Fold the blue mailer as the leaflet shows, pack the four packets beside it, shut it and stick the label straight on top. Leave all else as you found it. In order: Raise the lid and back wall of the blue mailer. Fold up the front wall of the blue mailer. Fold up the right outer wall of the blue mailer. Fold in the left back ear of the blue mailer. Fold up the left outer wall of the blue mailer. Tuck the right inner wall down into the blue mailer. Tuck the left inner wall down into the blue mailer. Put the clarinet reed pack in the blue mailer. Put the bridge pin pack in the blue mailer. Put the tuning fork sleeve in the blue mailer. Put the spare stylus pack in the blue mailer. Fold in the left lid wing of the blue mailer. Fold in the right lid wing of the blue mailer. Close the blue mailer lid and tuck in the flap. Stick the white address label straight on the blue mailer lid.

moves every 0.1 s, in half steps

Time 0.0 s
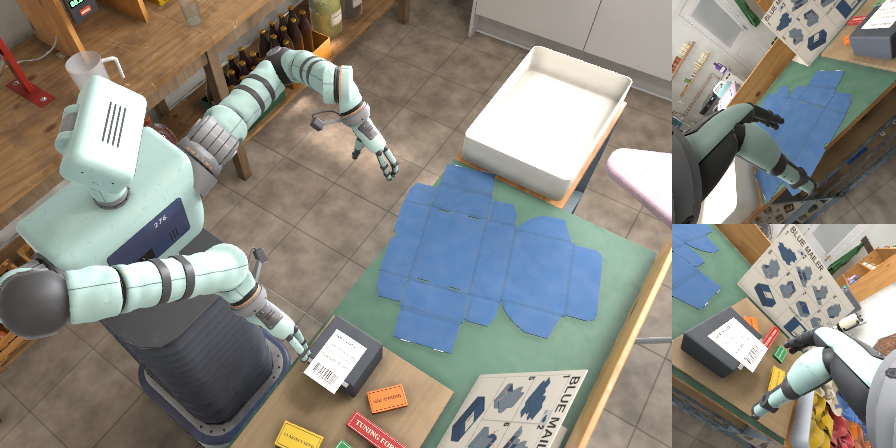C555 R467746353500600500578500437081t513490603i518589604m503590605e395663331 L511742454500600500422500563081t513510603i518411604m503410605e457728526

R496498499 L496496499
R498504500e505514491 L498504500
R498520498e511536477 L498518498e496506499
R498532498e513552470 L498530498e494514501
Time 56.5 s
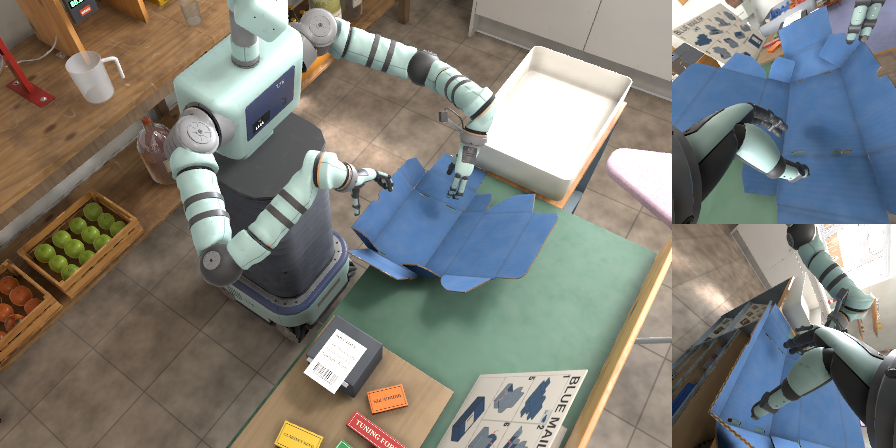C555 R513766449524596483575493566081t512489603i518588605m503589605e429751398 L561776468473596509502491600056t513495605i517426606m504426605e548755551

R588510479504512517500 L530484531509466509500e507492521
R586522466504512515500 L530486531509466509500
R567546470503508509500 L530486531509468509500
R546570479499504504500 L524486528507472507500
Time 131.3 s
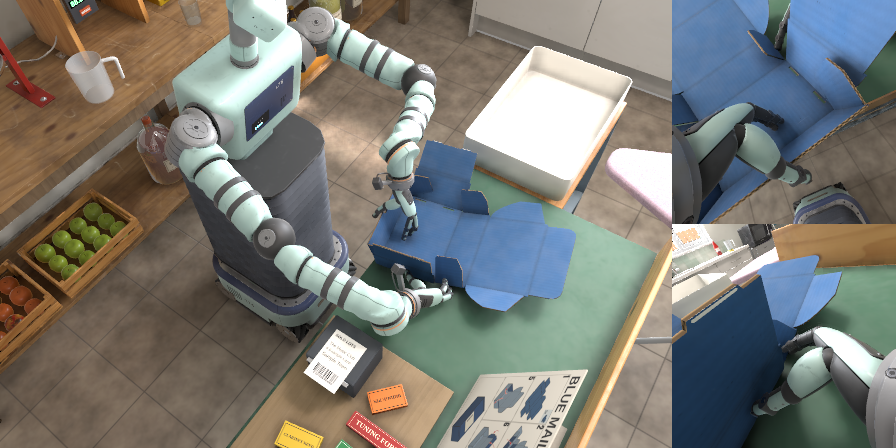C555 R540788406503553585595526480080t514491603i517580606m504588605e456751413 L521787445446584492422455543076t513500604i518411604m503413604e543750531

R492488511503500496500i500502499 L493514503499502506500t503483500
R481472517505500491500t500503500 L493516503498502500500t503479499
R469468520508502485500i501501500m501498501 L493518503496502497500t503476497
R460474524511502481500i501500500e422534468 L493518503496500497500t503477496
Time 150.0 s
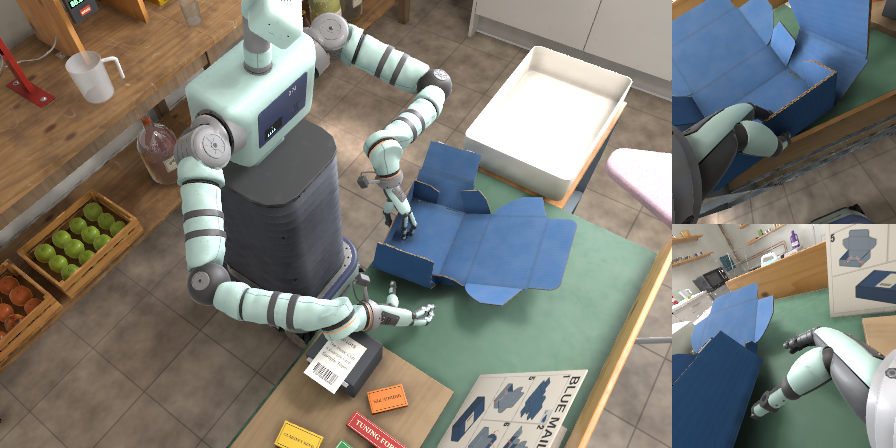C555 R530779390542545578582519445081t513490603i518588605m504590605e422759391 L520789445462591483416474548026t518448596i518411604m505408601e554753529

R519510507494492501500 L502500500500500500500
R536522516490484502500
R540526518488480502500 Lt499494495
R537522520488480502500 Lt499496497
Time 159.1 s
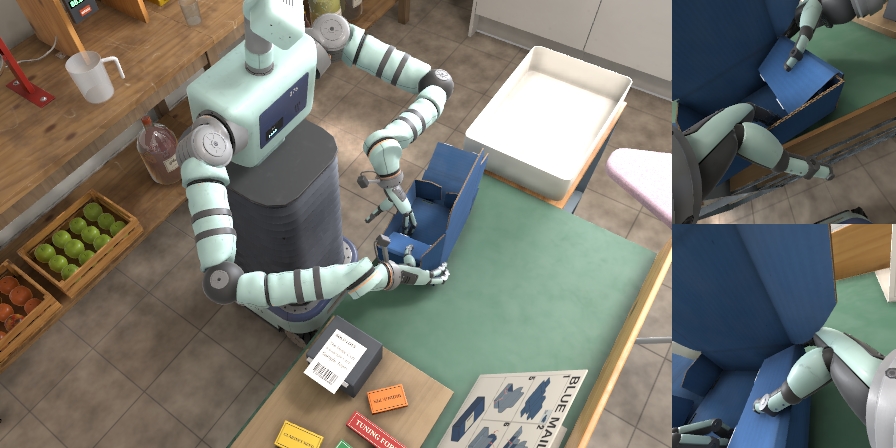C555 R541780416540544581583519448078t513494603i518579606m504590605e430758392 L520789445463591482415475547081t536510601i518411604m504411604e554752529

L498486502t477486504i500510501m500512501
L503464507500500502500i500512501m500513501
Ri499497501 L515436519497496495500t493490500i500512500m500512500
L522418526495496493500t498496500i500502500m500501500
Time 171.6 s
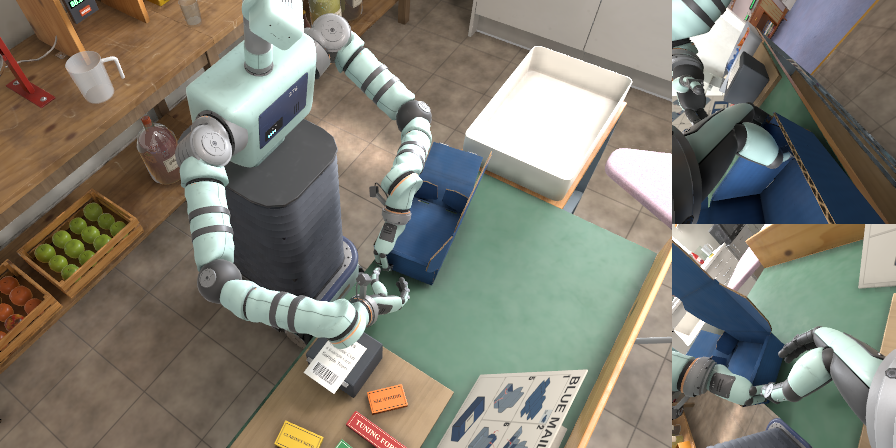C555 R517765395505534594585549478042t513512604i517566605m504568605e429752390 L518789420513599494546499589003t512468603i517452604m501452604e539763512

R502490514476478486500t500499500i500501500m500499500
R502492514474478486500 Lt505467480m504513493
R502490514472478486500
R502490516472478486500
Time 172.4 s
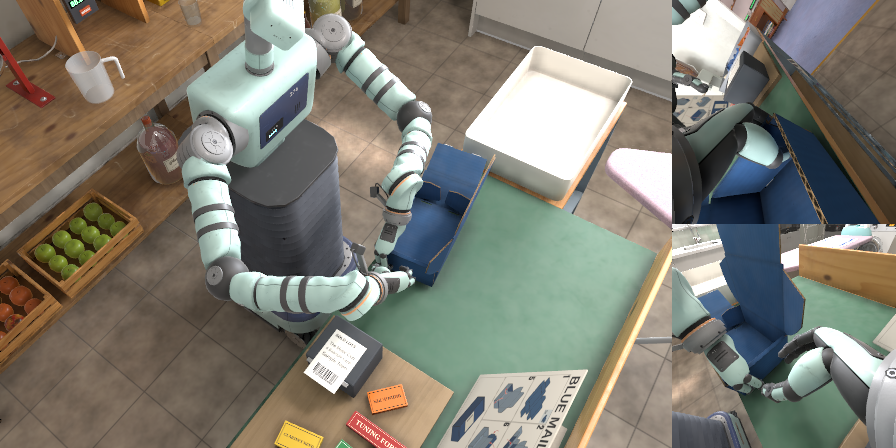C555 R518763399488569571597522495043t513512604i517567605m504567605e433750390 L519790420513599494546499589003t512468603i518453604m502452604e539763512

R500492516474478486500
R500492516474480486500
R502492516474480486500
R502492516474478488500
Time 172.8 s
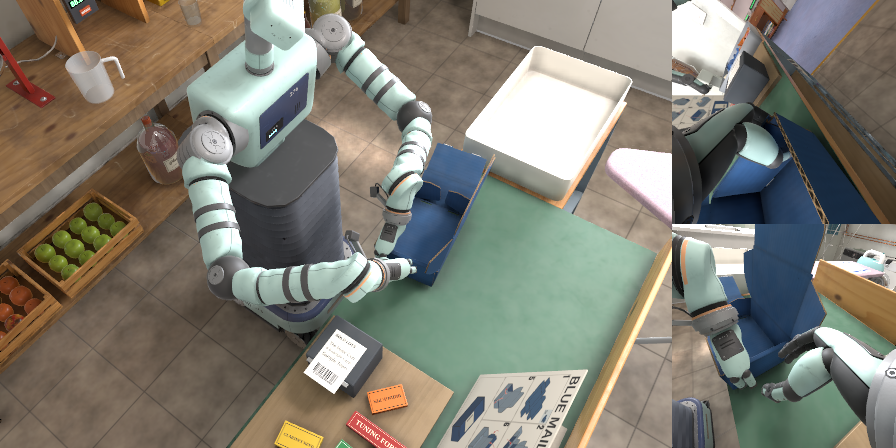C555 R518763402486584553599512507043t513512604i517567605m504567605e434750390 L519790420513599494546499589003t512468603i518453604m505452604e539763512

R500494516472478488500
R500494516472478486500
R500492516474478486500
R500492514474478486500
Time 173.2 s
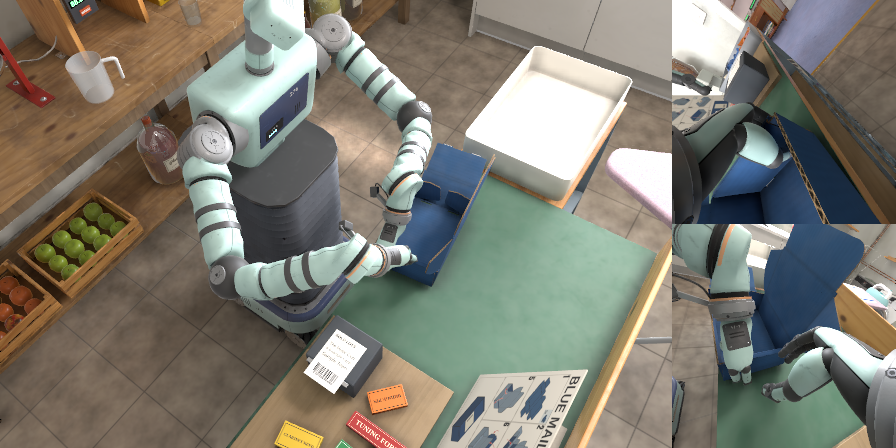C555 R518763404488594531597505523043t513512604i517567605m504567605e435750390 L519790420513599494546499589003t512468603i518453604m505452604e539763512

R500494514474480486500
R500494516474480486500
R507496519475480492500
R523502522473480502500
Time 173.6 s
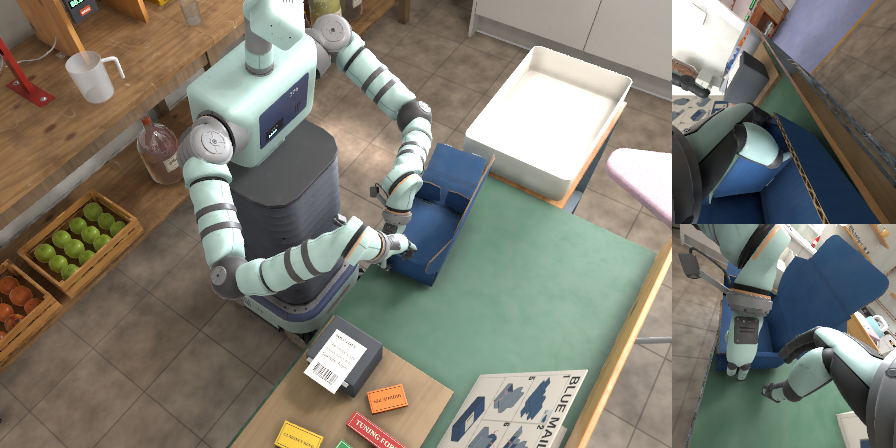C555 R519762406494599511593502537043t513512604i517567605m504567605e436751391 L518790420513599494546499589003t512468603i518453604m505452604e539763512

R537506524474482512500
R547508525475484520500
R539504522479490517500
R516498513
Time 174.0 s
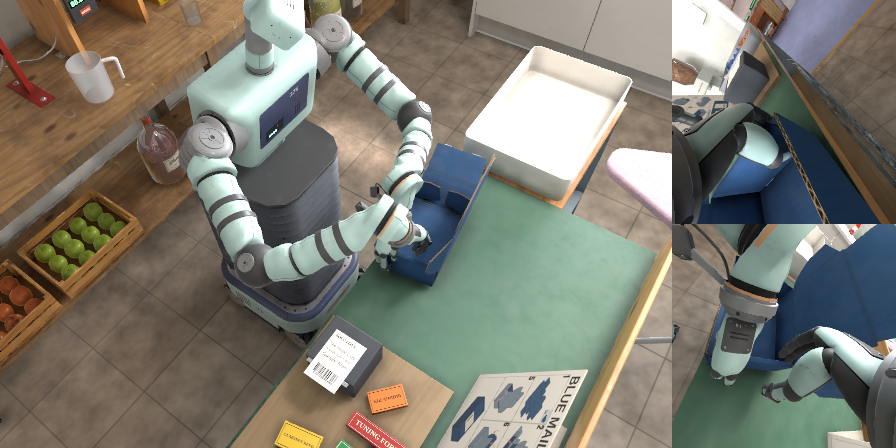C555 R528764410482598491587520546043t513512604i517567605m504567605e450745395 L519790420512599494546500589003t512468603i518452604m505452604e539763512

hold
R496496501
hold
R496498499500502500500 L496496499
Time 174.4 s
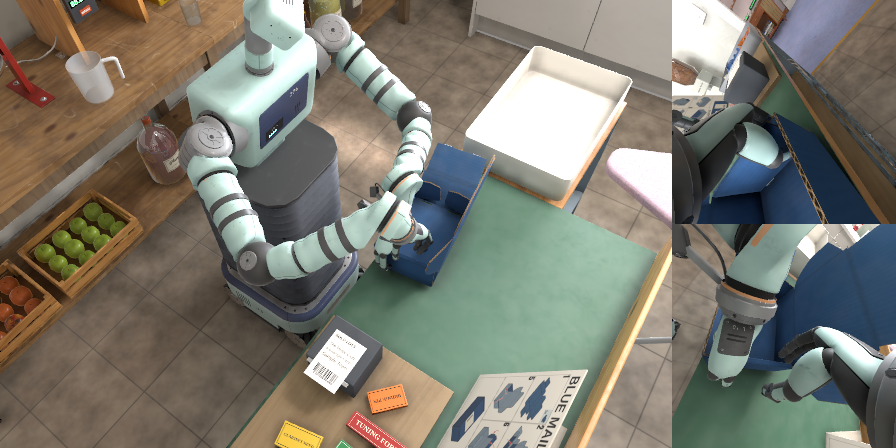C555 R528764410482598490587521546043t513512604i517567605m504567605e450745395 L518790420513599494546499589003t512468603i518453604m505452604e539763512

R487498494500506500500e492510497 L491496493
R475500480500510500500 L481496479500504500500
R463502462500510500500 L467496463500508500500
R457500451500510500500 L458496453500508500500
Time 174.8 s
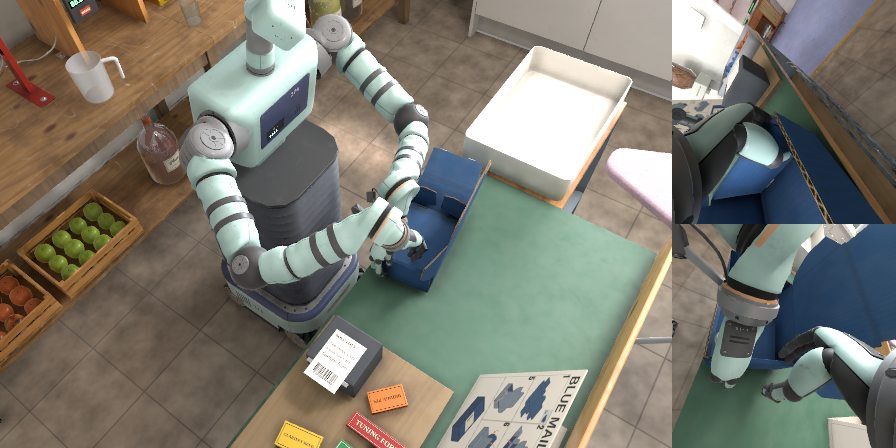C555 R523765405481598491589521540043t513512604i517567605m504567605e445746393 L515790415512599494548499588003t513468603i518452604m505452604e536761506

R452504444500510500500 L455496449498510500500
R452504444500510500500 L455496447498510500500t506467480i498522487m500514492
R457502449500508502500 L459498451498508500500
R466500460500506502500 L467498463498508500500e457468461
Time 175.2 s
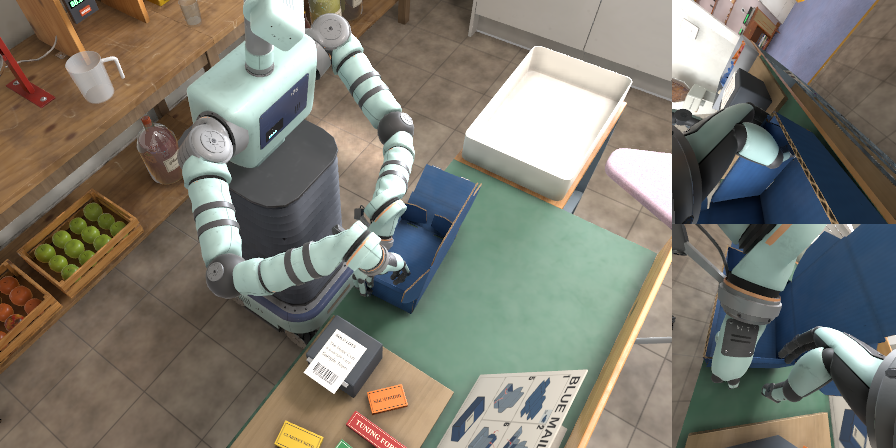C555 R513766392481598493592520534043t513512604i517567605m504567605e434746389 L505790403511599493554500584003t513468603i518453604m501453604e525756496

R476500474498504500500 L477496476e472470473
R488498486498504500500 L488494488498502500500e482482483
R494498497 L494494497
hold
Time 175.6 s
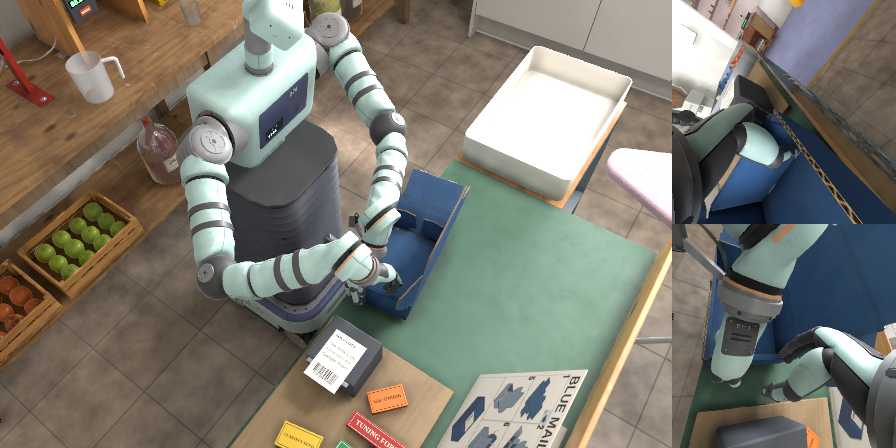C555 R510767388481598493593521531043t513512604i517567605m504567605e430746388 L502790398511599493556500583002t514468603i518452604m501454603e521752492

hold
hold
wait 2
R499494504
hold
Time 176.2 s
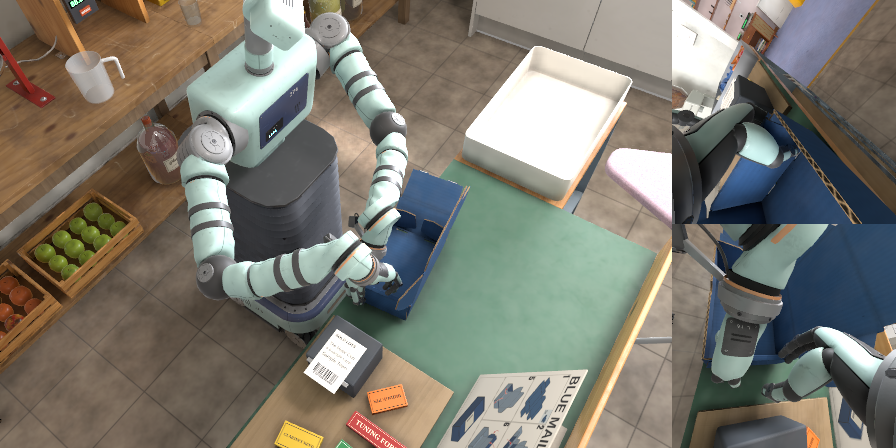C555 R509767388480598493593521531043t513512604i517567605m504567605e430746388 L502790398511599492556500583002t514468603i518452604m501454603e521752492

Lt503467480i498523487
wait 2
R503508507500484500500 Lt502473486i499519490m504511494
R507520509500470500500e523526510 Lt501479490i499515493m503509495
R505526507500478500500 Lt500482492i499513494m502507496
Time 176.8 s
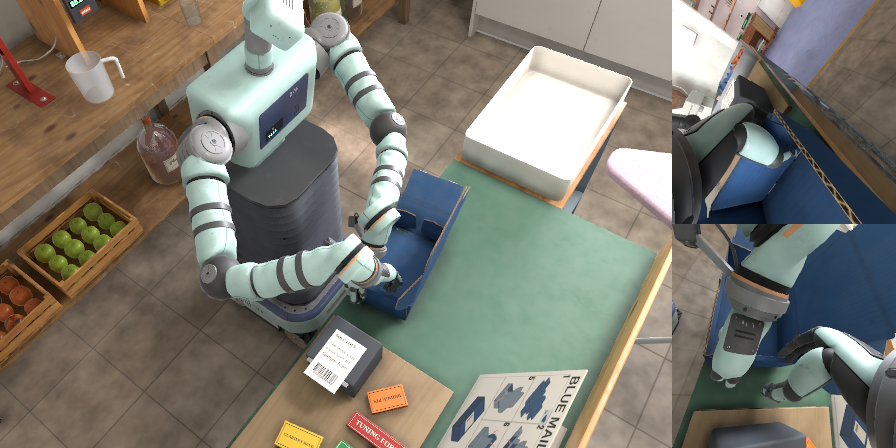C555 R510769389481598491589521542043t513512604i517567605m504567605e432748389 L502790399511599492556500583003t514468603i517452604m505453604e521752492

R501530504 Lt499485494i500511496m499505498
R499528504 L499496504t499487495i500509496
R497526504 Lt499488496i500508497m500504498
R495524503m500504502 Lt499489497
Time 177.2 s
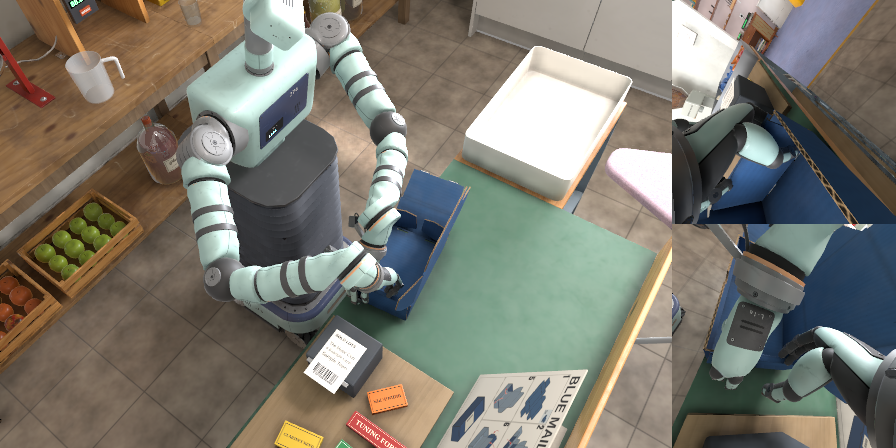C555 R511774389483598491587519545041t513512604i517567605m503562602e432752390 L502790399511599492556500583004t513469604i517452604m504453604e521752492

Lt499489496i500508497
Li500507497m500504498
R496518499m500508504 Lt499490496
hold
Rm500510505
Rm501511505 Lt499493498i500505498m500503499
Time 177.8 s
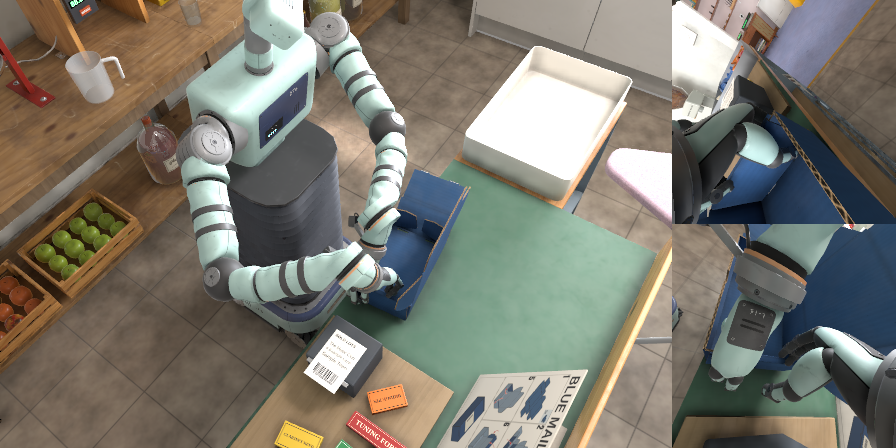C555 R511774389484598491588518544041t513511604i517567605m503562602e432753390 L502790399511599492556500583005t513470604i517451604m503452604e521752492

Rm501512506 Lt500498499i500502499m500501499
Rm501513506 Lt500501500i500499500m500499500
Rm500515506 Lt500501500i500499500m500499500
Rm500517506 Lt500501500i500498500m500498500
Rm500518506 Lt500502500i500498500m500497500
Rm500519506 Lt500506500i500494500m500494500
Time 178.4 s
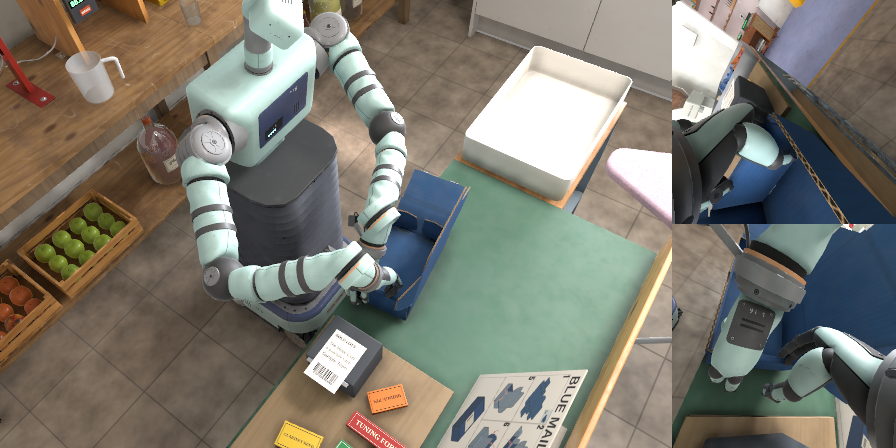C555 R511774389484598491588518544041t513511604i517567605m504563604e432753390 L502789399511599492556500583011t513472604i517448604m503449604e521752492

Rm500519505 Lt500512500i500488501m500488501
Rm500520505 Li500490501m500489501
Rm500521504
Lt500504500i501498500
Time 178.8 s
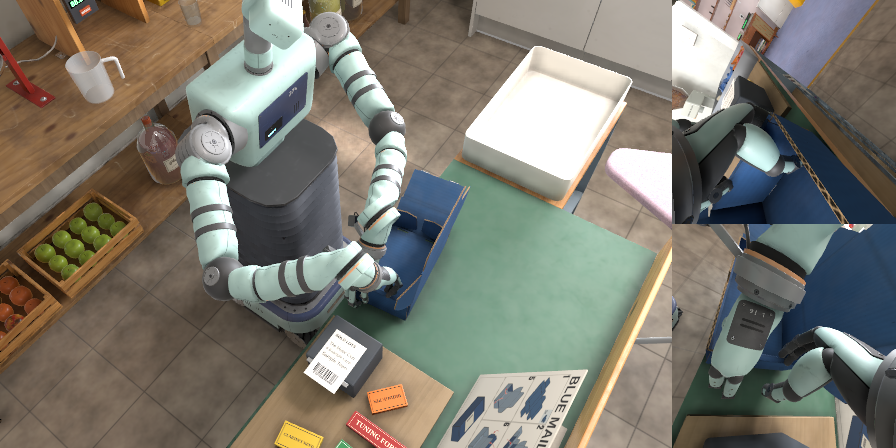C555 R511774389485598491588518544041t513511604i517567605m504563604e432752390 L502789399511599492556500583033t512483604i517438605m503438605e521752492

Rm500522504 Li501499500
Rm500523504
hold
Rm500524503
hold
Rm500525503 L502496500500498500500
Rm500525503 L503488505500488500500e516488504
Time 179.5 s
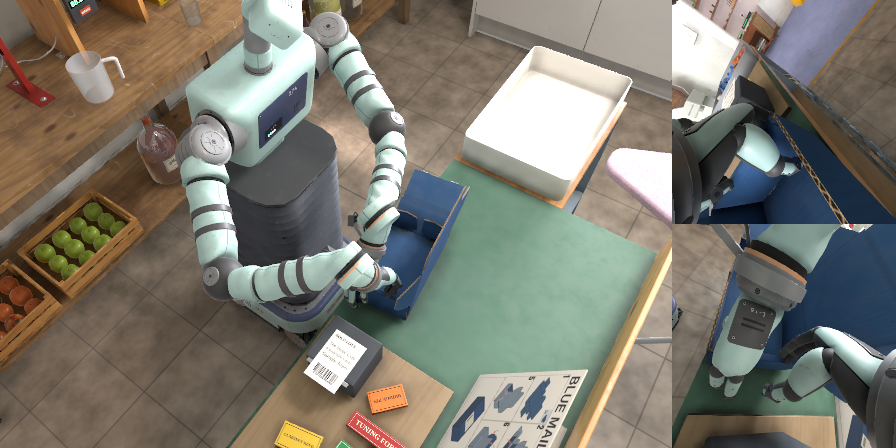C555 R511774389485598491588518544042t513511604i517567605m504564604e432752390 L502789399512599492555500584035t512485604i518437605m503437605e521752492

Rm500525503 L505476509500478500500e527478508
Rm500526503 L507458509500484500500e523470506
L507442507
Ri501500500 L505436505
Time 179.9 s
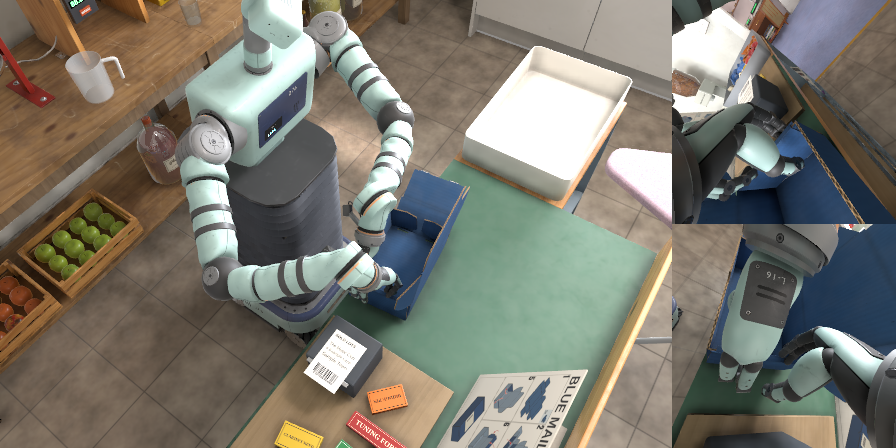C555 R511774389484598491588518544042t513511604i517568605m504564604e432752390 L503779401513599493547500588035t512485604i518437605m503437605e526746493

Rm500527502 L507438507
L513448522
Rm499527502 L517460535
Ri499500500m499527502 L514478526
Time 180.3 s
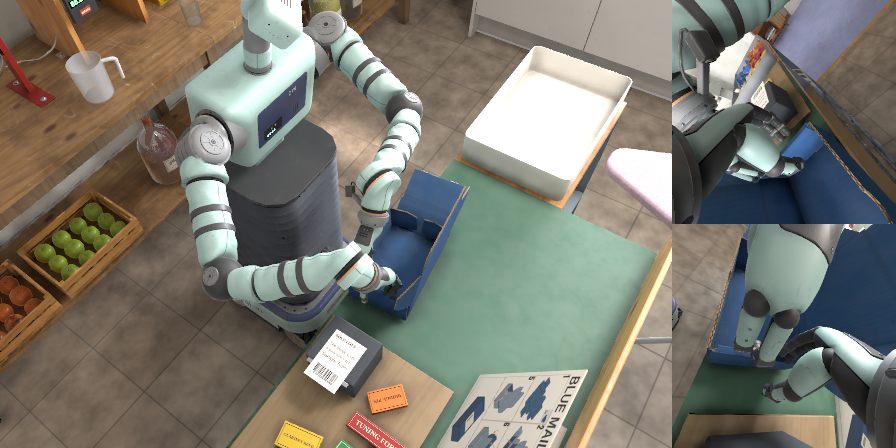C555 R510774389484598491588518544042t513511604i518568605m504565604e432752390 L505769406513599493547500588035t512485604i518437605m503437605e531741496

hold
Rm499528502
hold
Ri500499500
hold
Rm499528502
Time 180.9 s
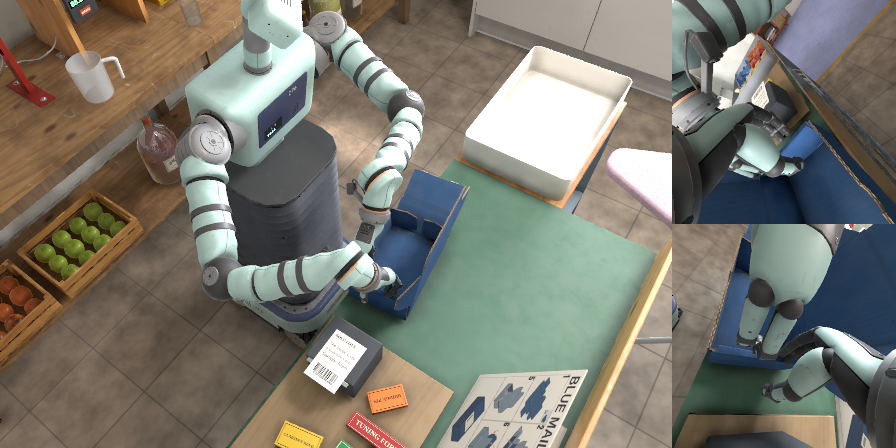C555 R510774389484598491588518544042t513511604i518568605m504565604e432752390 L505769406512599493547500588035t512485604i518437605m503437605e532741497

L504500499
hold
L504500499
Rm499529502
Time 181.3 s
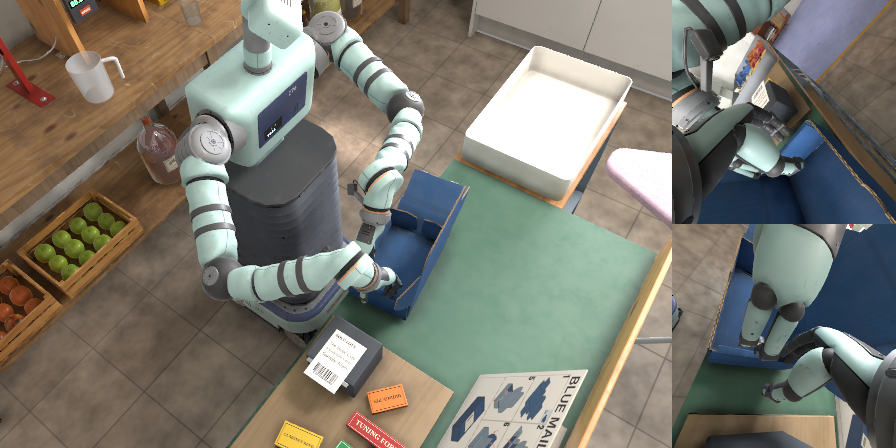C555 R510774389484598491588518544042t513511604i518568605m503565604e432752390 L506769406512599493547500588035t512485604i518437605m503437605e532741496

hold
L505496507500496502500t500504500i500496500m500496500
Ri500498500m499529501 L513488524501482504500t500509500i500490500m500490500
L520480539501470504500t500514500i500485500m500485500
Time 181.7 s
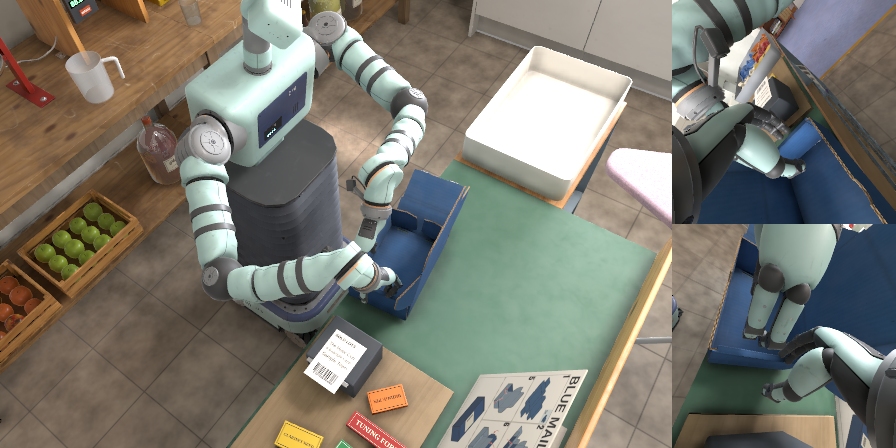C555 R510774389484598491588518544042t513511604i518568605m504565604e432752390 L507767409511599495538500592046t512490604i518431606m503431605e535741498

L523478546501466506500t500517500i500483500m500483500
L523478546501464508500t500518499i500484499m500482500
L523476546501464506500i500488499
L523476546503466507500
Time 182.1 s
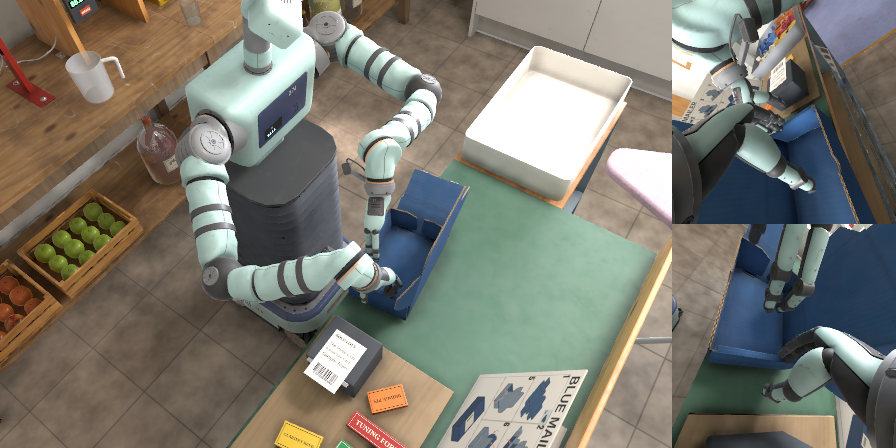C555 R510774389484598491588518544042t513511604i518568605m503565603e432752390 L512762420508600497512502599081t512509604i518411604m503411605e543738506

L523478546503466509500
Rm499529502 L525478546501466506500
L525478546501466506500
L525478546503464509500
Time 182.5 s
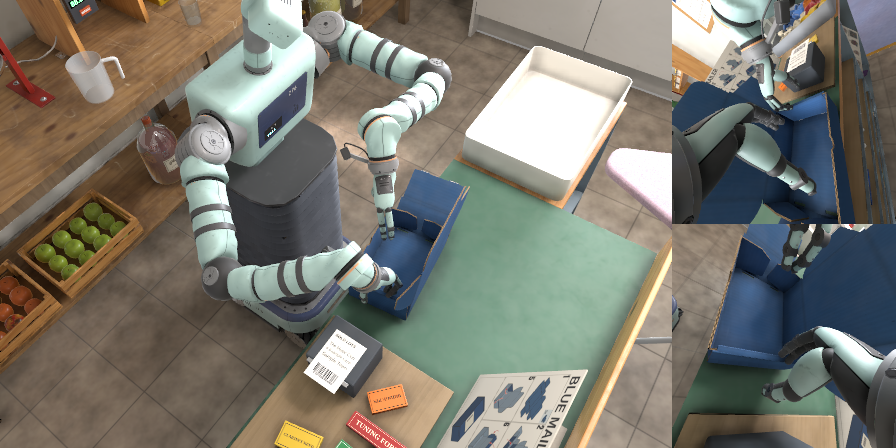C555 R510774389484598491588518544042t513511604i518568605m503565603e432752390 L516757430503600499485502599081t512510603i518412605m503410605e550733514

L526478544503466509500
L532480545499468510500
L540484544494470515500
L548486544489472519500
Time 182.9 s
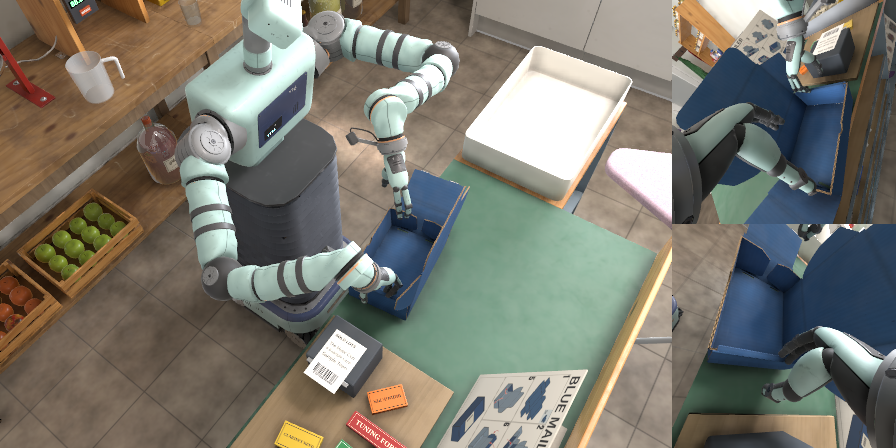C555 R510774389484598491588518544042t513511604i518568605m503565603e432752390 L523753440494600495462503592081t512510603i518412605m503410605e555729524

L550488544489474521500
L550488546489474521500
L548488544487474520500
Rm500530502 L548490544487474520500e514516567
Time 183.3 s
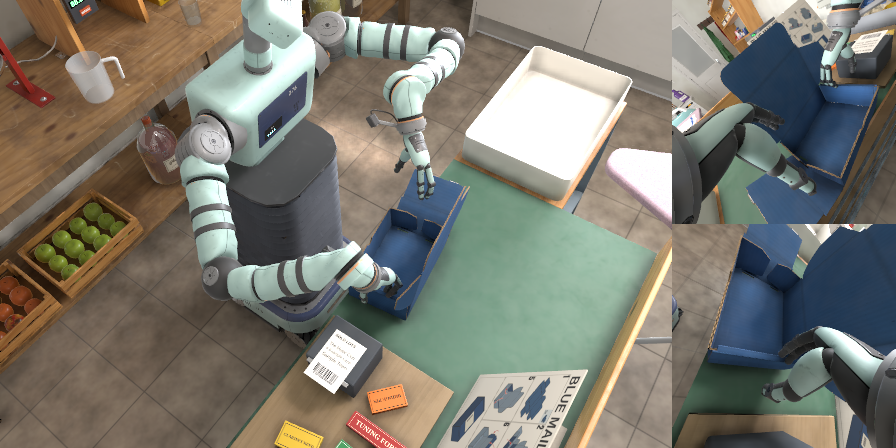C555 R510774389484598491588518544042t513511604i518568605m503565603e432752390 L533751449481596481443505582081t512510603i518412605m503410605e560730539

L550490544489474519500e511516564
L548490544489474519500
L548490544487474520500
L550492544487474520500
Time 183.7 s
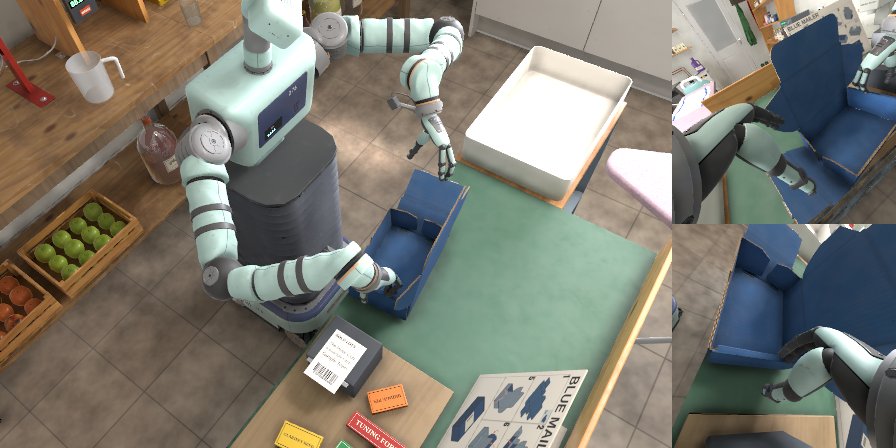C555 R510774389484598491588518544042t513511604i518568605m504565603e432752390 L543748459472590467427502569081t512510603i518412605m503410605e562733555

L554504545487476522500
L560518545484480524500
L566538546484484524500
L570554545482488526500
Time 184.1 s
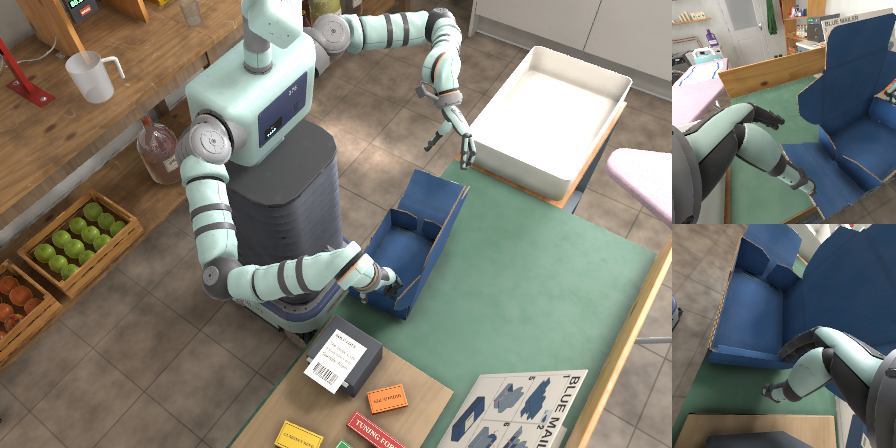C555 R510774389484598491588518544042t513511604i518568605m504565603e432752390 L556754469462579452419496558081t512510603i518412605m503410605e560739572

L563564536482490524500
Rm499530501 L547574525487492518500
L521590505495494509500
L501588490
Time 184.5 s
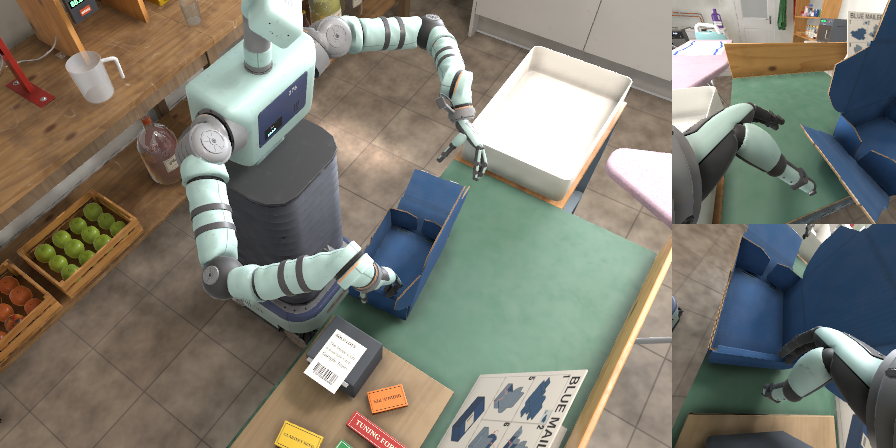C555 R510774389484598491588518544042t513511604i518568605m503565603e432752390 L564771473456570444416491554081t512510603i518412605m503410605e555750583

L495550491
L499514496
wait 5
L500500498
hold
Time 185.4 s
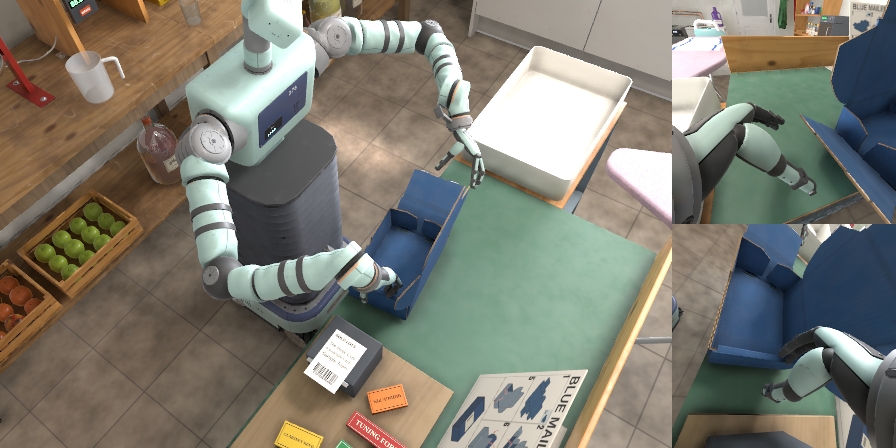C555 R510774389484598491588518544042t513511604i518568605m503565603e432752390 L563775472457571444416491554081t512510603i518412605m503410605e554754582

hold
Rm500530502 L496514471500502500500
L490526444500504500500
L482512435
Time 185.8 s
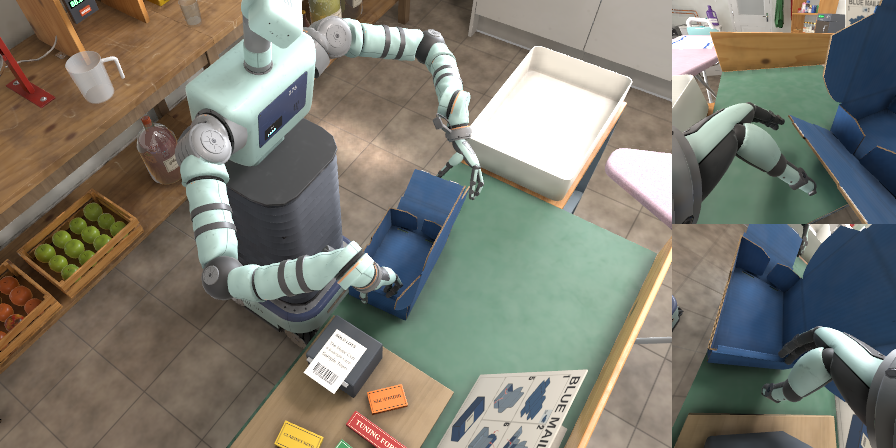C555 R511774389484598491588518544042t513511604i518568605m504565603e432752390 L562779464455571445417491556081t512510603i518412605m503410605e555758576

L471494435
L467490438
L467492440
L470502443498504502500
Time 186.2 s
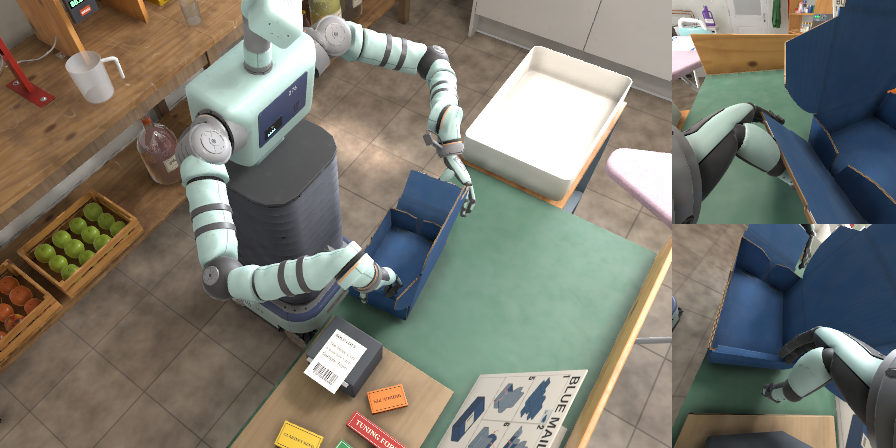C555 R510774389484598491588518544042t513511604i518568605m504565603e432752390 L554777450455570445418491556081t512510603i518412605m503410605e556761562

L476514446497510506500
L483518455494516511500
L489516464491522517500t501500500
R500526502 L489512466489520521500
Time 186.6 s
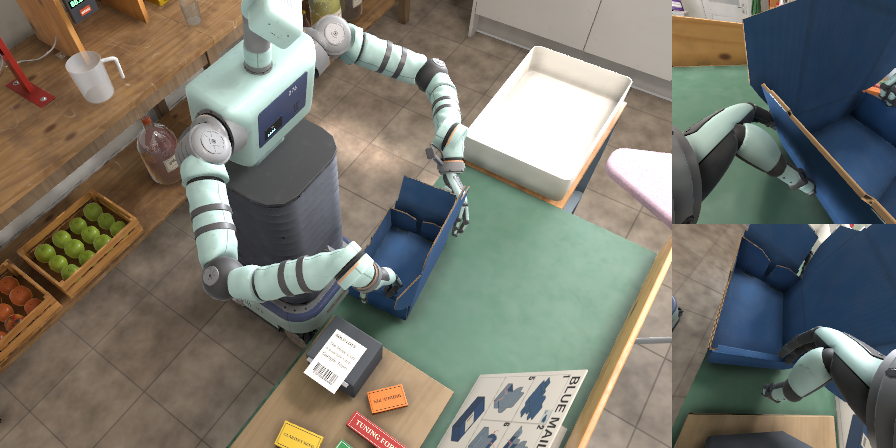C555 R511774389484598491588518544042t513511604i518568605m504565603e432752390 L550781441441563449427486567081t512511603i518412605m503410605e555764553

R500528502m499530502 L487508466487514520500t501500500
R500532502 L487506480490508515500
R500534500 L490502497491502509500t501500500
R500534500 L491500503491498505500
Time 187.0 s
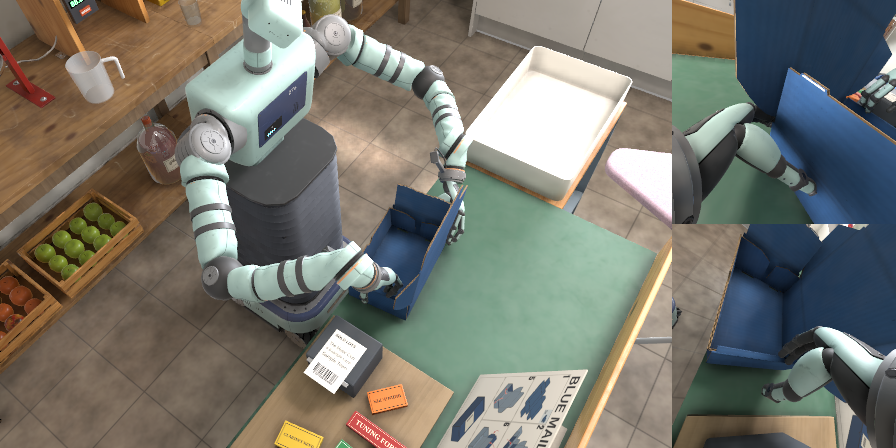C555 R511774389485598491588517544041t513511604i518567605m503564602e432753390 L547781438433552448432485572081t512511603i518411604m503410605e553768550

Rm499530502 L491500503491498503500
L494500501
Rm500532502 Lt501499500
hold
Ri499500500 L500498498
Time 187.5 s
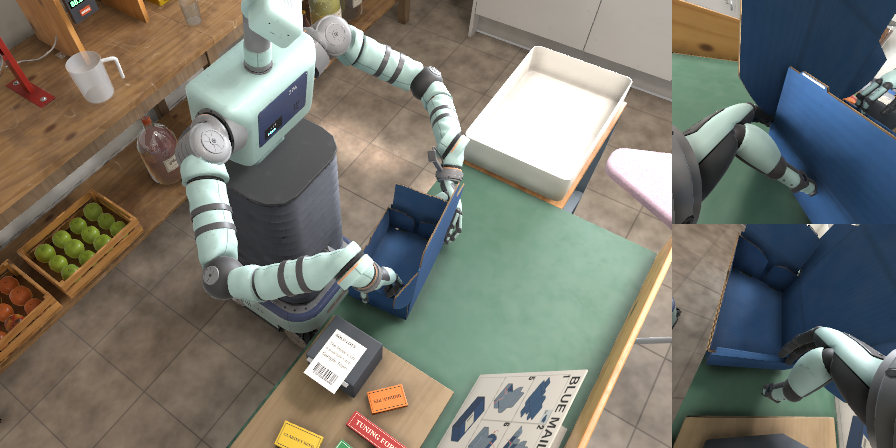C555 R511774390485598491588517544041t513511604i518567605m504564602e432753390 L546781439433550446432487572081t513511603i518411604m503410605e552770551

Rm500531503
Lt501499500
hold
Ri500501500
Lt501498500
Li500501500
Lt502497501
Lt502496501
Lt502495502
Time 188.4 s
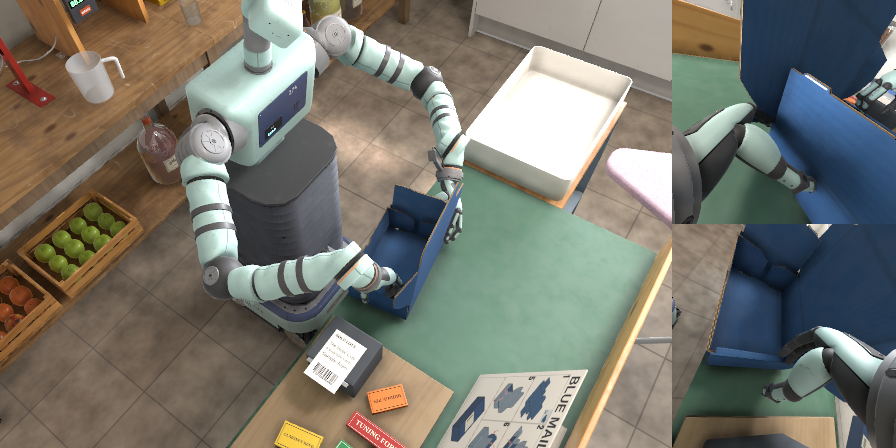C555 R511774390485598491588517544042t513511604i518568605m504564602e431753390 L546781439433550446432487572081t514508603i517412605m503410605e552770551

Lt501496501
Ri500499500 Lt501498500i501498499
Rm499530503 Lt500500499
hold
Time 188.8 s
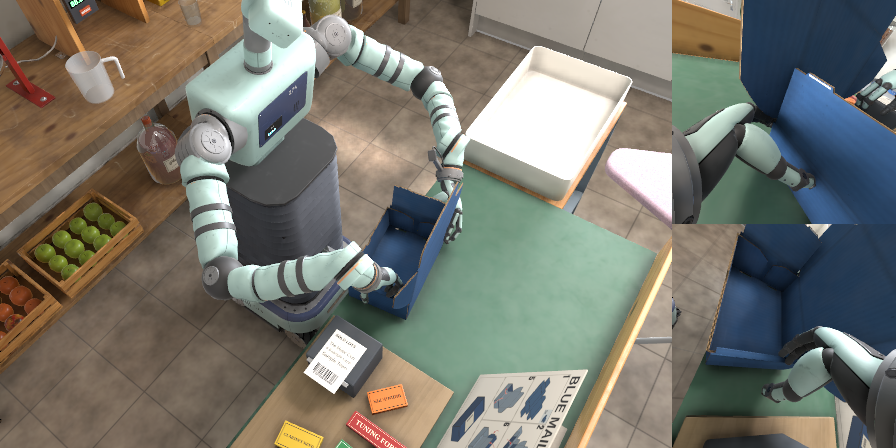C555 R511774390485598491588517544042t513511604i518568605m504564602e431753390 L546781439433550446432487572081t514506603i517412605m503410605e552770551

hold
hold
Lt500499500i501497499
hold
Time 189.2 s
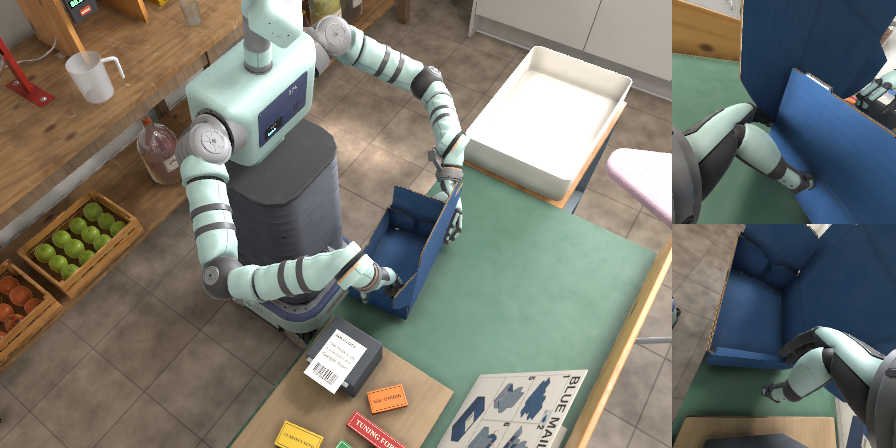C555 R511774390485598491588517544042t513511604i518568605m504564602e431753390 L546781439433550446432487572081t513506603i518411604m503410605e552770551

hold
Li500499500
Li500501500
hold
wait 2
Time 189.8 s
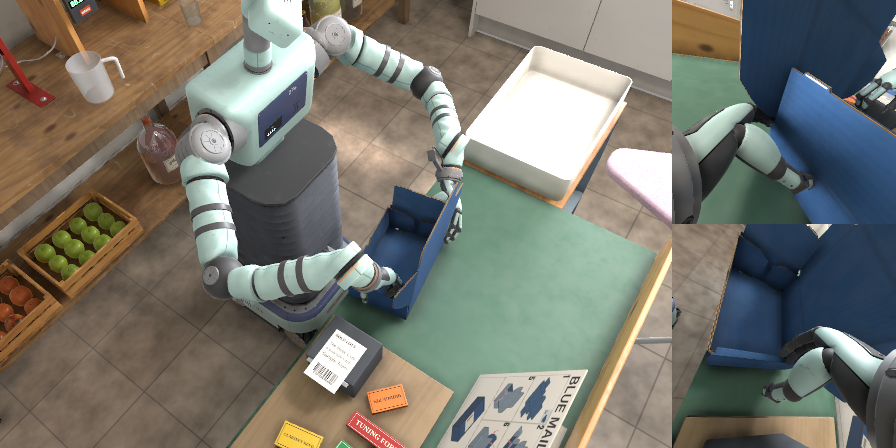C555 R511774390485598491588517544042t513511604i518568606m503564602e432753390 L546781439433550446432487572081t513506603i518411604m503410605e552770551

Rm499529504
Ri501499501
hold
hold
Rm500529504
Ri499499499
hold
hold
hold
Ri499498500
Lt501500500
hold
hold
hold
hold
hold
hold
hold
Rm499528504
Ri500499500
hold
hold
Rm500528504
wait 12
Ri500498500
hold
hold
hold
hold
hold
Ri500499500
Rm500527504
hold
hold
hold
hold
Ri499499500
hold
hold
Rt500498500i500501500m499529504 L512504514507494493500
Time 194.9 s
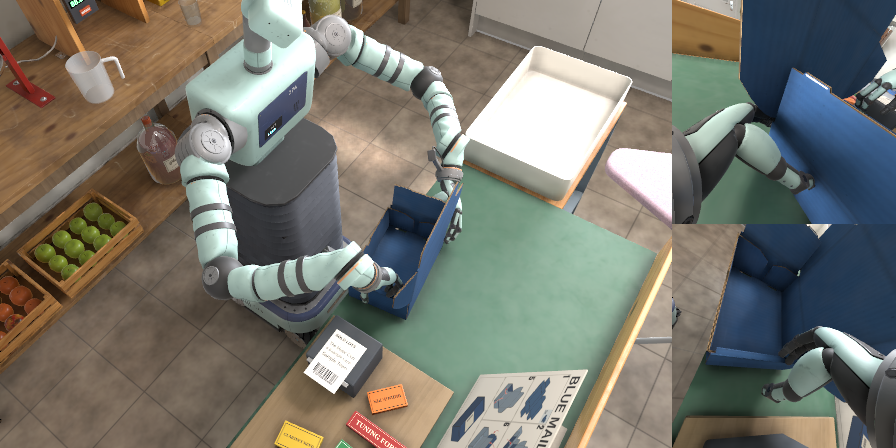C555 R511774390485598491588517544042t513511604i518568605m504564602e432753390 L546781439433550446432487572081t513506603i518411604m503410605e552770551

Rt500495500i500504500m499532503 L524506530515488484500
Ri500504500m499532502 L523504538517484482500
Ri500504500m500533502 L518500539515480482500t500501501
Ri500502500m500533502 L516500539513478484500t499504501
